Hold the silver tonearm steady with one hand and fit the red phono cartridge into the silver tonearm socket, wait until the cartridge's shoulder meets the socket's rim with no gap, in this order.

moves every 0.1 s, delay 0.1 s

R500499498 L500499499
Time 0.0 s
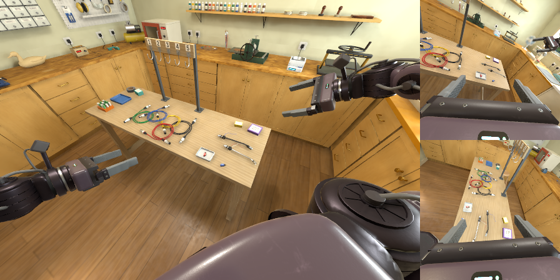C547 R567569362437557552539466585110e617537247 L434589315562532571578464448110e377578192

R499502499499501500500 L502502501
R499508499498502499492 L505506504500499501493
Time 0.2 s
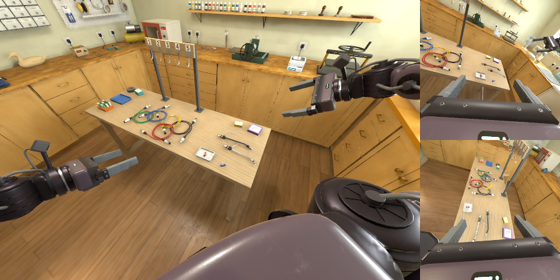C547 R567569362437557552540466585110e617537247 L434589316562532571578464448110e377578192

R498517499496503498500 L511511509500499502500
R498525500494505497484 L517517515499498503492
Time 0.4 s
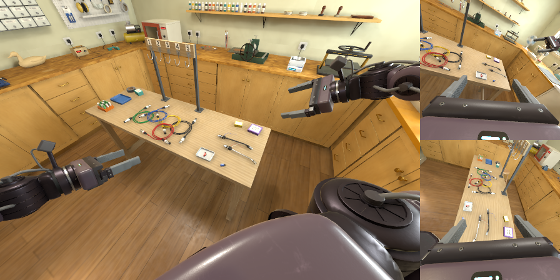C547 R567571362438559552541467585104e617536247 L436590317561533572579465449103e377580194

R498532501492507496500 L522524521498497503500
R497539501490509495491 L526529525498497504492
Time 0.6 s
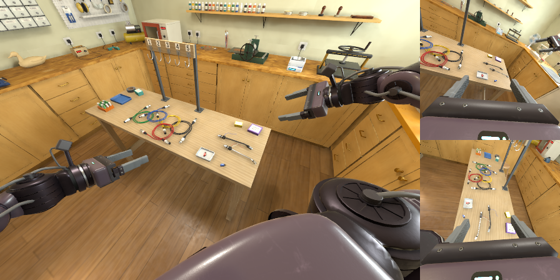C547 R566578363442563552544471585094e617536249 L440595322559535572580466451095e378584199

R497542501489510494500 L528530526499497505500
R497542500489509494492e502500523 L528530526498496506492
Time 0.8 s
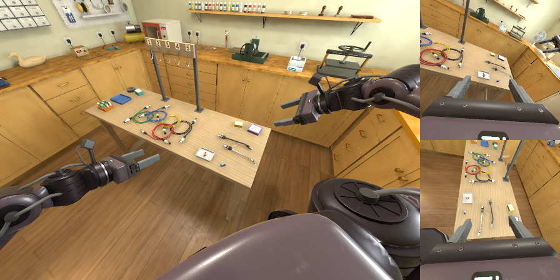C547 R566587363449570550549476584085e617534251 L447602328557538573582468453087e380589206

R497542499489509495500e502503525 L528531526498495506500
R497542499489510495492e501503528 L528531526498495507491
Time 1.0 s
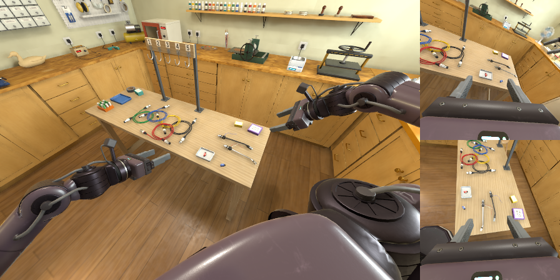C547 R565597363455576547554481582077e618534256 L453609334553542574585471456079e384595214

R496541499490510494500e500504530 L527532525497495507500
R496541499490509494492e499506532 L526531526497494507492
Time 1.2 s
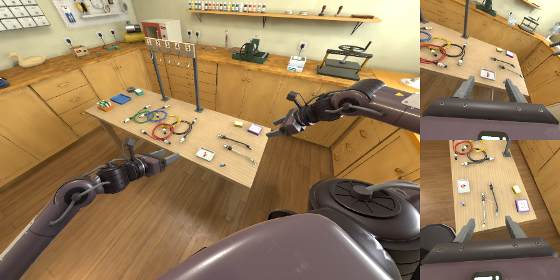C547 R564607363462582543559486579069e618535262 L459616340548546575588475459070e388599221

R496542499489509494500e497511537 L526531526497494508500
R497541500489509494492e496516538 L527531526497494508491
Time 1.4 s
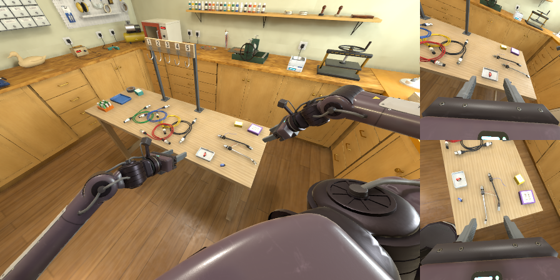C547 R563619363470588537566490575061e617537273 L467625347540551576591481465062e396604232

R497541499489509495500 L527531526498494508500
R496541499489510495491 L526531526498494508492
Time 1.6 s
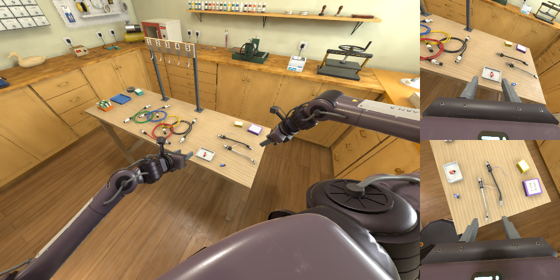C547 R563626364475591533569493572053e617539277 L472631352536555576593484468053e400605236

R496540498490510494500 L526531526497494507500
R496540498490509494494 L526530526497494507494
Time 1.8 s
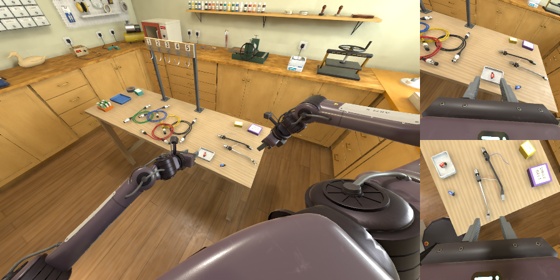C547 R562636364480594527574497567044e615543284 L478638358529558576595489472045e406606243

R496537499490508495500 L524528524498494507500
R496532499491507496500 L521524521498495506497
